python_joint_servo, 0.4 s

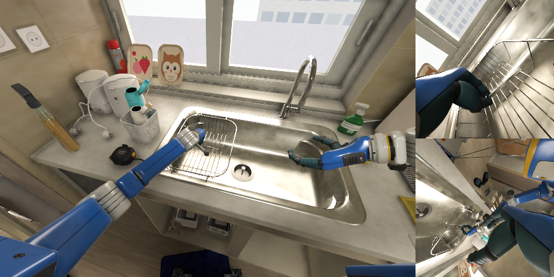R joints 7 124 -32 128 15 32 -20, 466 -297 1172, 85 30 -43, -45 84 -31, 76, tips 15 2 125, 21 92 126, 4 93 126. L joints 42 17 -41 69 11 -48 30, 719 33 913, 23 5 -97, -92 33 -20, 0, tips 15 -40 123, 21 -53 125, 5 -52 125. Torso joints 739. Base. Head 0 45. Camera 145 -13 1535, 70 1 -71, 0 -100 -1
right.servo_j([0.125, 2.173, -0.552, 2.235, 0.267, 0.560, -0.354])
right.gripper.move(0.076)
right.move_thumb(0.015, 0.002, 0.125)
right.move_index(0.021, 0.092, 0.126)
right.move_middle(0.004, 0.093, 0.126)
left.servo_j([0.727, 0.298, -0.709, 1.197, 0.195, -0.836, 0.517])
left.gripper.move(0.000)
left.move_thumb(0.015, -0.040, 0.123)
left.move_index(0.021, -0.053, 0.125)
left.move_middle(0.005, -0.052, 0.125)
torso.move(0.739)
base.move(0.000, 0.000, 0.000)
head.move(0.000, 0.784)

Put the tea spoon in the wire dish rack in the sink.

right.servo_j([0.125, 2.173, -0.552, 2.236, 0.267, 0.560, -0.355])
right.move_thumb(0.015, 0.002, 0.124)
right.move_index(0.021, 0.093, 0.126)
right.move_middle(0.004, 0.092, 0.126)
left.servo_j([0.727, 0.238, -0.719, 1.025, 0.150, -0.696, 0.527])
left.move_thumb(0.018, -0.059, 0.115)
left.move_index(0.020, -0.040, 0.120)
left.move_middle(0.005, -0.045, 0.121)
